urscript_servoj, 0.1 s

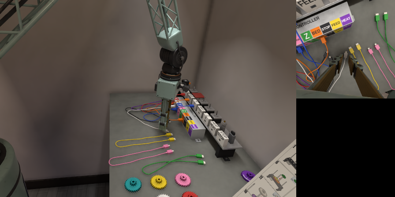R joints 20 42 113 0 26 56, 693 -241 43, -1 0 -100, -97 -26 1, 26. Torso joints 166. Base. Camera -18 -588 573, 75 48 -45, 56 -82 8
servoj([0.3464, 0.7320, 1.9706, -0.0074, 0.4468, 0.9726])
rq_move(218)
set_torso([0.166])
set_base([0.000, 0.000, 0.0000])

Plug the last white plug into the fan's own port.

servoj([0.3471, 0.7524, 1.9779, -0.0035, 0.4127, 0.9676])
set_base([0.000, 0.000, -0.0002])
